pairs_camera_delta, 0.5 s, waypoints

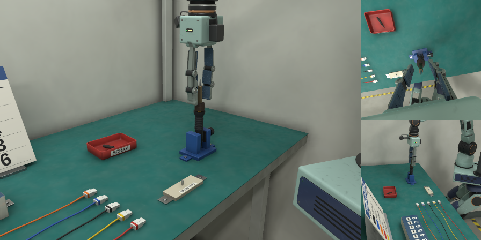R 48 -66 771, -1 94 34, 61 -27 75, 50. Camera 361, 1 -94 -34

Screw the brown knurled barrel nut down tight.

position x=+12 y=-78 z=-38 rotation rx=+0.4 ry=-7.9 rz=-3.1 grip=+40
